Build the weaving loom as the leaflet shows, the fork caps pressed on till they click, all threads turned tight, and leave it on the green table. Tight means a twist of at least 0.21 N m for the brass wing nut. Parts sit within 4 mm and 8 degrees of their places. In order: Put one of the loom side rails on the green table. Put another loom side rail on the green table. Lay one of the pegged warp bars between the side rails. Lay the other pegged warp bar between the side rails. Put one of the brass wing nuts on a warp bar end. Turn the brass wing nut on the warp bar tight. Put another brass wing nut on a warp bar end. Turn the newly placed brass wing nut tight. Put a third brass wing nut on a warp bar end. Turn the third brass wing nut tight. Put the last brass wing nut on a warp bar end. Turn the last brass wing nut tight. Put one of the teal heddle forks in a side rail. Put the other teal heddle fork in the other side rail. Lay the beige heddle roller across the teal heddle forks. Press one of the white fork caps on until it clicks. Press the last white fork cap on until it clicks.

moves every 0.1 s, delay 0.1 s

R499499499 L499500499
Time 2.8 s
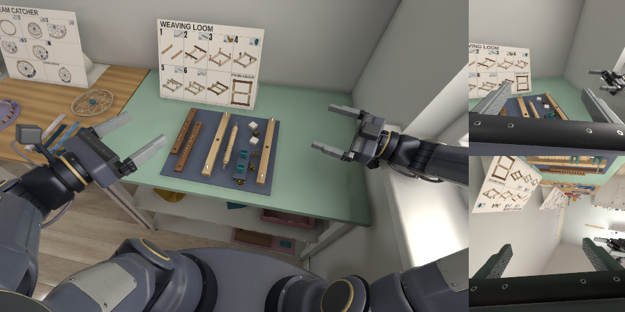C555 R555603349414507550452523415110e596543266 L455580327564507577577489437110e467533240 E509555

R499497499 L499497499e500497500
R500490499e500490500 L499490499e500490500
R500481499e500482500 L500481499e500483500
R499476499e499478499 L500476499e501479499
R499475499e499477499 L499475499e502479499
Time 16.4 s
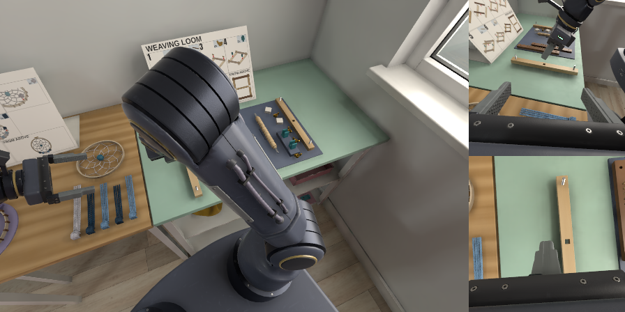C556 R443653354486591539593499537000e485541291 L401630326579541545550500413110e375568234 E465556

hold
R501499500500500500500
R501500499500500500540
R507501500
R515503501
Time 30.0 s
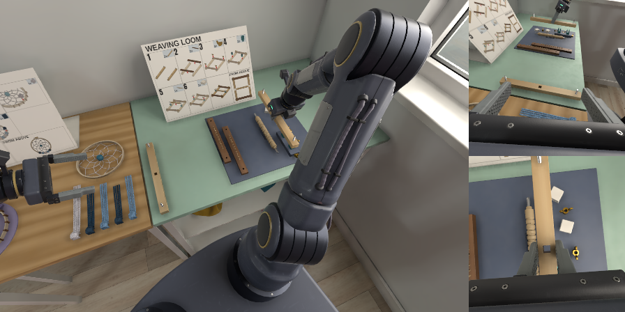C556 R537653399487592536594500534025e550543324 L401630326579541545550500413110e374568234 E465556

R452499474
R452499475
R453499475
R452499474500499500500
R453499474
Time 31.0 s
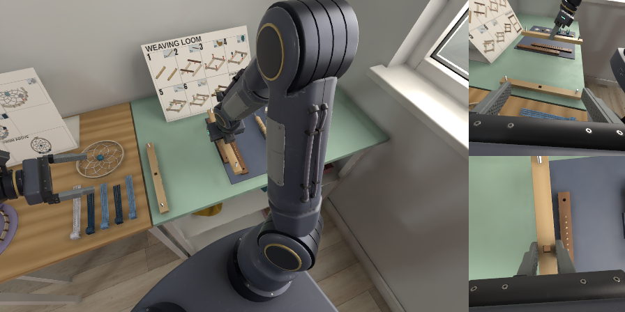C556 R486654372486592535593500536025e520535314 L401630326579541545550500413110e375568234 E465556

R471520484500499501500
R482529490
R493532495
R498528498
R501519499
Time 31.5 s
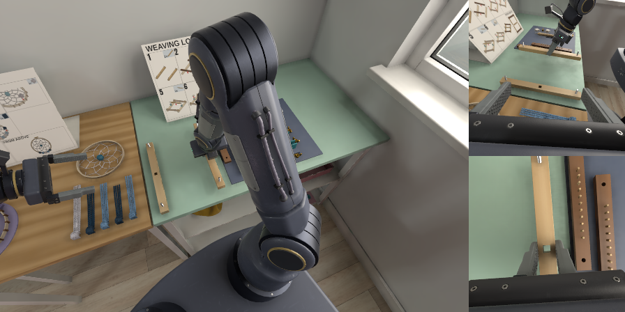C556 R475667366486592535593500537025e499541315 L401630326579541545550500413110e375568234 E465556

R501509499
R501502499
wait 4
R501499500
hold
R501499500
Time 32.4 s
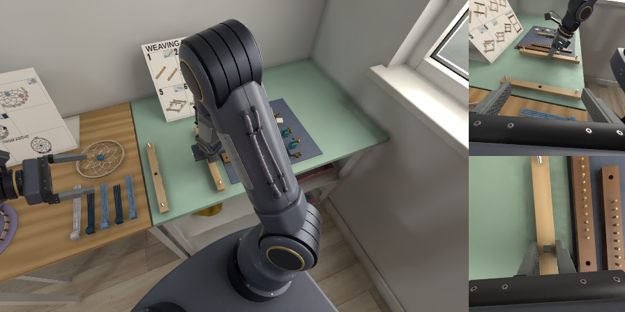C556 R475671366485592535593501537025e495544318 L401630326579541545550500413110e375568234 E465556

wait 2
R502503500500500499500
R502506499
R502508499
R501507499501500500514
R501504500
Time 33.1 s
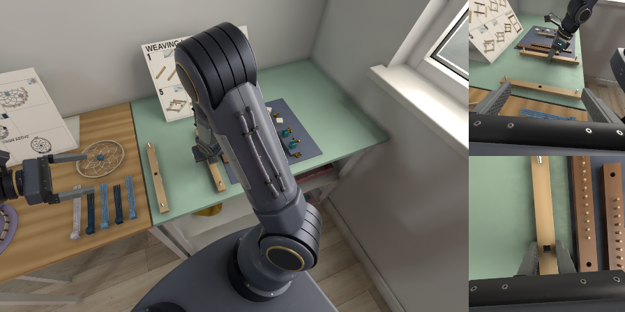C556 R476674366486592535593500537025e492546319 L401630326579541545550500413110e375568234 E465556

hold
hold
hold
hold
hold
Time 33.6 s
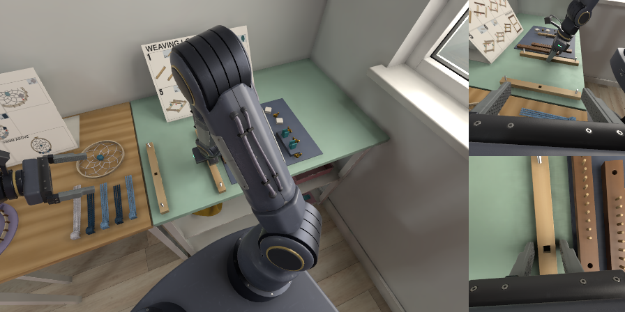C556 R476674367486592536593499537039e492547319 L401630326579541545550500413110e375568234 E465556

R501500499
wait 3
R501493500
R500484500
R501470499
R502460501
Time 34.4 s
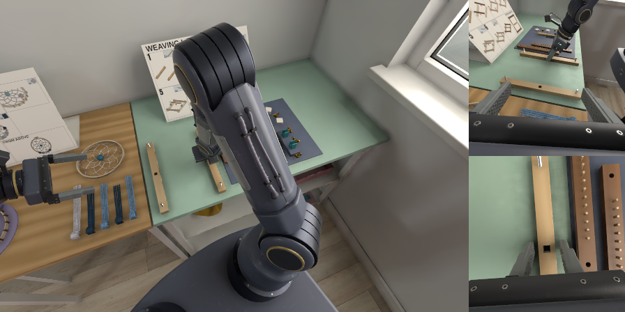C556 R475671367486592536593499537039e494544317 L401630326579541545550500413110e375568234 E465556

R507458509
R513464518501501501497
R521484527502501501500
R524502532502501501500
R520508527502501501500
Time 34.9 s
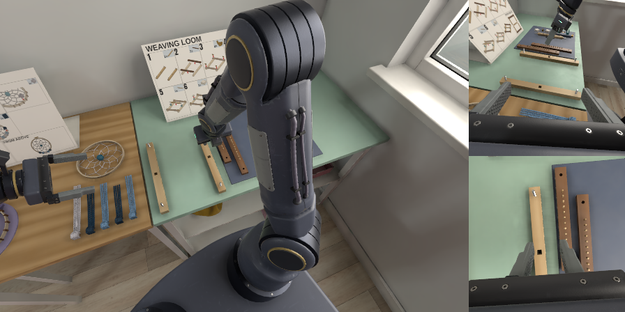C556 R480654374486592537593500536039e512536313 L401630326579541545550500413110e375568234 E465556

R513506517
R506502506
hold
hold
hold
hold
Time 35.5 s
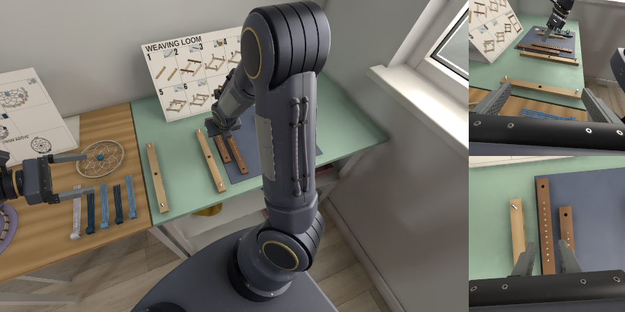C556 R486657382485591539593500536036e515538320 L401630326579541545550500413110e375568234 E465556

R500505502500500501504
R498511504
R497518507
R496522509
R496523510501501500500
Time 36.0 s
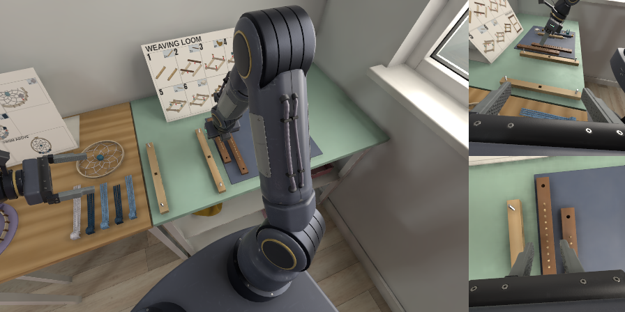C556 R485663384485591539593501536040e513541324 L401630326579541545550500413110e375568234 E465556

R497522510
R498518507
R499513505
R499506502
hold
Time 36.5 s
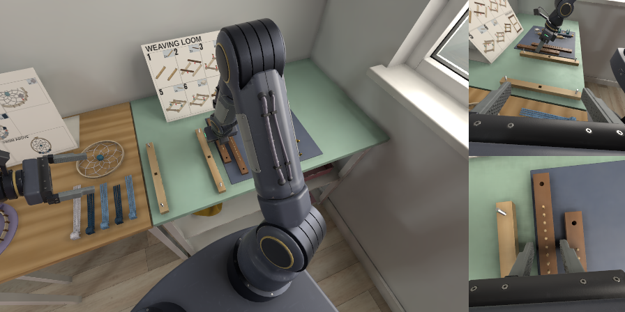C556 R483673388485591540594500535040e506549332 L401630326579541545550500413110e375568234 E465556

hold
R501499500500500500460
hold
hold
hold
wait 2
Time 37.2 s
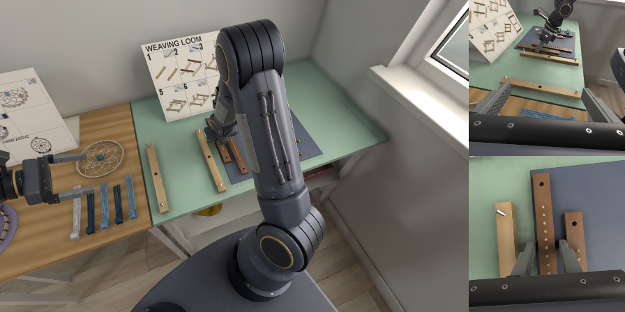C556 R483673388485591540594500535030e506550332 L401630326579541545550500413110e375568234 E465556

hold
hold
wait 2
R501492499
R501483499
R500468500500499500500
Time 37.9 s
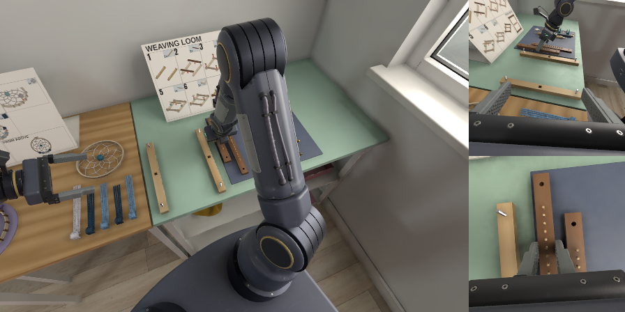C556 R483671388485591540594500535025e506549332 L401630326579541545550500413110e375568234 E465556

R497459499499497499500
R488462499497487497500
R479474499496477495500
R474485500495472495500
R472494499495470496500
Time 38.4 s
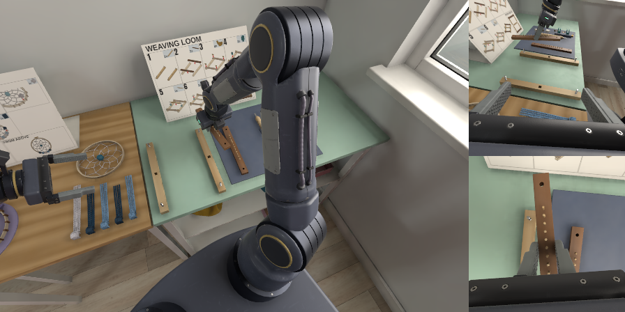C556 R477654388481593532583498556025e519542326 L401630326579541545550500413110e375568234 E465556

R471499498496469498500
R471500498497469499500
R471500498497468500500
R472500498497469501500
R472499498498469503500
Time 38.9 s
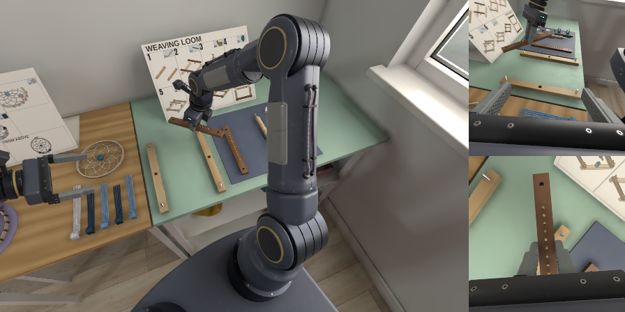C556 R461654388472596511538501592025e523550337 L401630326579541545550500413110e375568234 E465556

R472499498499469504500
R472500498500469505500
R472503498500470507500
R473509498500471508500
R478516499501476507500
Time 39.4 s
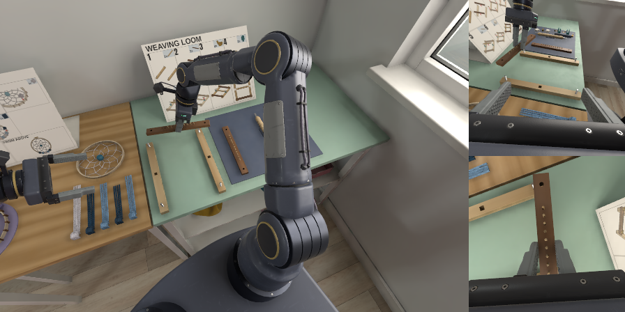C556 R446655387463593490482503598025e523562348 L401630326579541545550500413110e375568234 E465556

R486518499501485505500
R495515499501494502500
R500508499
R501503499
hold
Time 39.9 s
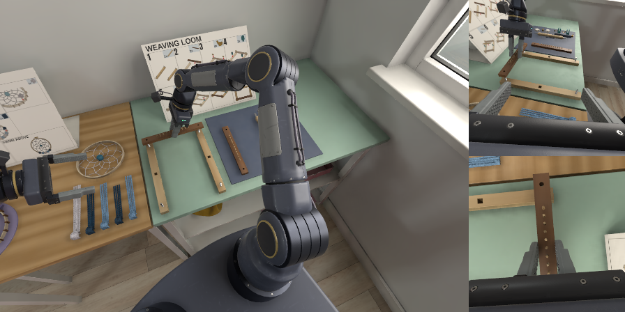C556 R441662387461591484463500593025e520573354 L401630326579541545550500413110e375568233 E465556

hold
hold
R500501499
R499503499500500501500
R499504499
R500505499
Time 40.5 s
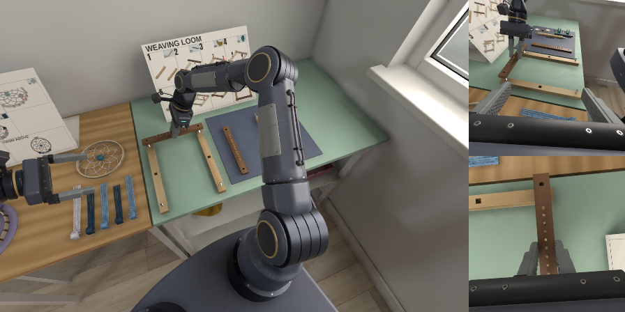C556 R440663387460590484463500593025e520573355 L401630326579541545550500413110e375568233 E465556

R500505499
R501505499
R501505499
R501505499
R501505500
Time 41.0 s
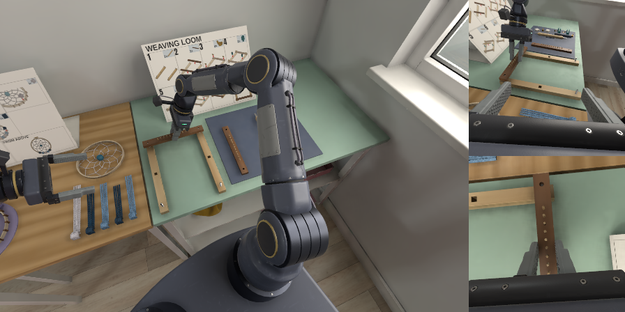C556 R440667386460590484463500593025e519575356 L401630326579541545550500413110e375568233 E465556

R501505500
R501505499
R500505499
R500504499500500500514
hold
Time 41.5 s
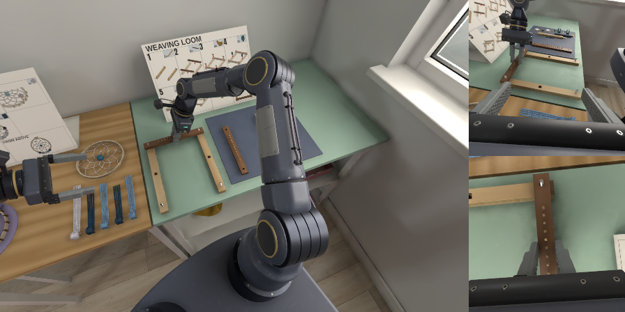C556 R440670386460590484463500593025e519577356 L401630326579541545550500413110e375568233 E465556

R501500500
hold
hold
hold
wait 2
R501492499
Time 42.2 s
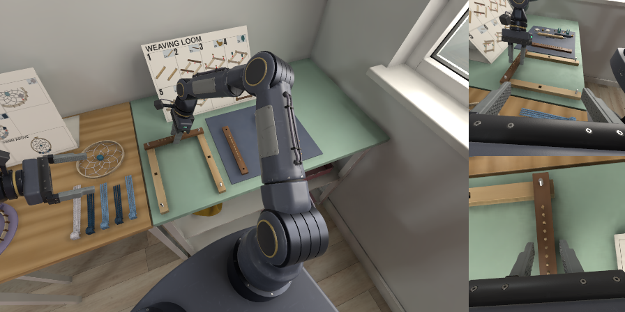C556 R440670386460590484463500593039e519577356 L401630326579541545550500413110e375568233 E465556

R501484499
R501470499
R503462498500502499500
R515464495500511497500
R529474491499520494500
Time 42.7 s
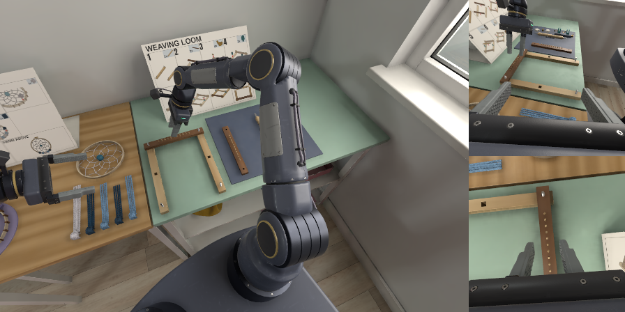C556 R441657386461591486466500594039e521571353 L401630326579541545550500413110e375568233 E465556

R537487490498526493500
R540498489498529493500
R541504489499530493500
R541503489499530494500
R541503489500530496500
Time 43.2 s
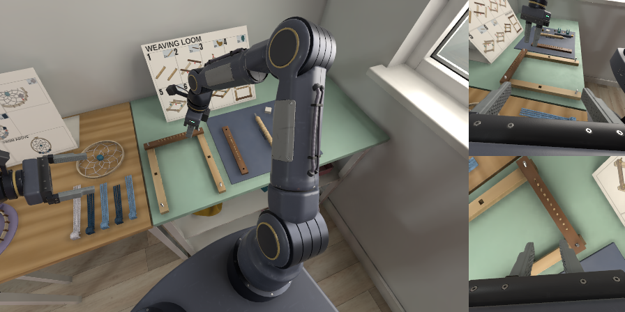C556 R461653381469595502517504598039e528553340 L401630326579541545550500413110e375568234 E465556

R541503489501530497500
R541503489501530497500
R541503489502530498500
R540503489503530500500
R541502489503530501500
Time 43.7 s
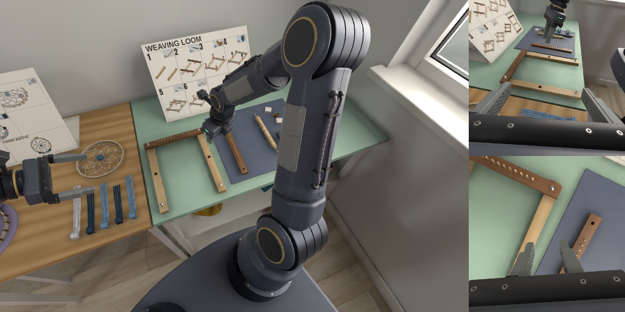C556 R486655375480596521572500569039e531540324 L401630326579541545550500413110e375568234 E465556

R538502489503528502500
R535502490504526502500
R526501493503519502500
R516500496502512501500
R509500498
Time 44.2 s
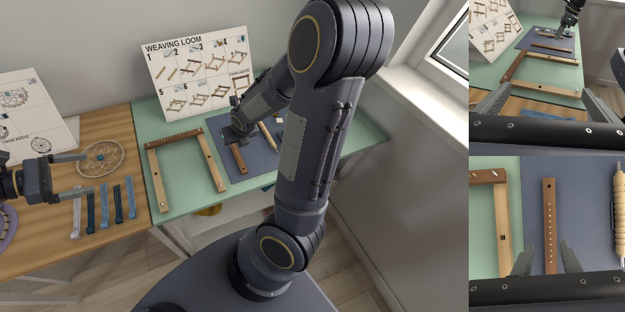C556 R501656371487594532593500537039e530535316 L401630326579541545550500413110e375568234 E465556

hold
R501500499500500500500
hold
R500501500
R499505502
R499510504
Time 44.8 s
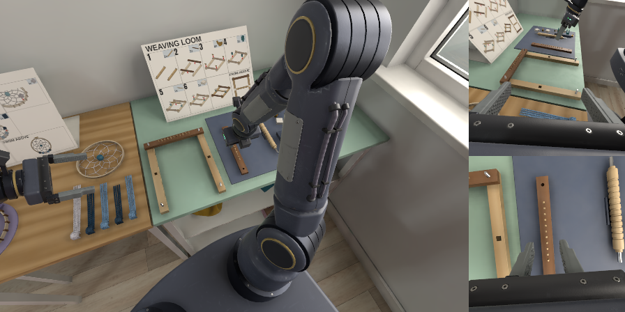C556 R501657371488594533594500534039e528535316 L401630326579541545550500413110e374568234 E465556

R498518506
R497523508500501500500
R496525508
R497524507
R499518506
